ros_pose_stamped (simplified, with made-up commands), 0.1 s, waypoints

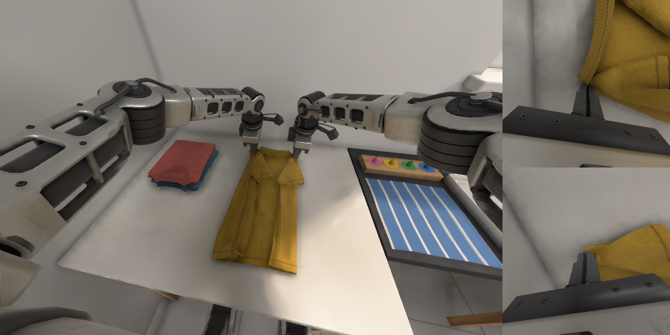R 621 -70 36, 20 2 -98, -98 2 -20, 4. L 624 88 35, 20 -2 -98, -98 2 -20, 3. Base. Camera 120 14 438, 70 12 -70, 17 -99 0
right_pose: {position: {x: 0.6209, y: -0.0702, z: 0.0362}, orientation: {x: -0.698, y: 0.709, z: -0.063, w: 0.078}}
right_gripper: {position: 0.0043}
left_pose: {position: {x: 0.6238, y: 0.0876, z: 0.0354}, orientation: {x: -0.696, y: 0.710, z: -0.079, w: 0.064}}
left_gripper: {position: 0.0031}
base: {forward: 0.0000, left: 0.0000, turn_left: 0.000}

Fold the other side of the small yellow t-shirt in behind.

right_pose: {position: {x: 0.6250, y: -0.0705, z: 0.0271}, orientation: {x: -0.698, y: 0.709, z: -0.065, w: 0.080}}
right_gripper: {position: 0.0064}
left_pose: {position: {x: 0.6277, y: 0.0883, z: 0.0254}, orientation: {x: -0.699, y: 0.708, z: -0.079, w: 0.066}}
left_gripper: {position: 0.0000}
base: {forward: -0.0006, left: 0.0000, turn_left: 0.000}
